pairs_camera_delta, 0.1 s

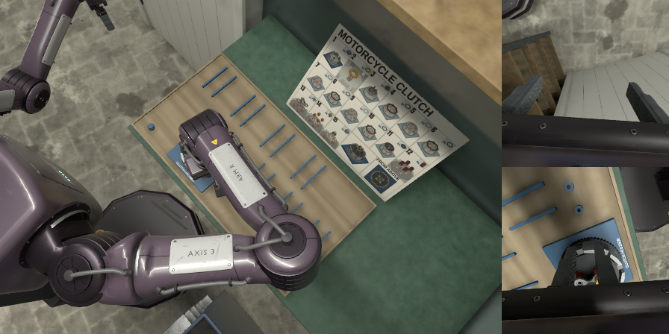R -98 10 963, -1 25 97, -91 40 -12, 23. L -437 -467 1081, -1 25 97, -39 -89 23, 110. Base. Camera 1056, 1 -26 -97

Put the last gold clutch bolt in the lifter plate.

R: position x=+32 y=+37 z=+2 rotation rx=+0.2 ry=-5.8 rz=-22.7 grip=+2 | L: position x=+0 y=+0 z=+0 rotation rx=+0.1 ry=-0.1 rz=+0.0 | base forward=+0 left=+0 turn_left=+0.0
